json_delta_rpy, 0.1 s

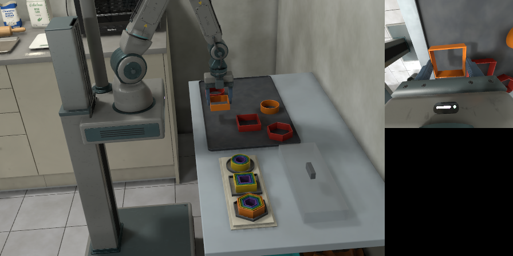R 391 76 82, 0 0 -100, 100 0 0, 75. Base. Camera 254 -1524 949, 1 85 -52, 100 -5 -6

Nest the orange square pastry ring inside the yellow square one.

{"arm": {"position": {"x": 1.6, "y": -21.9, "z": 4.2}, "grip": 0.66}}
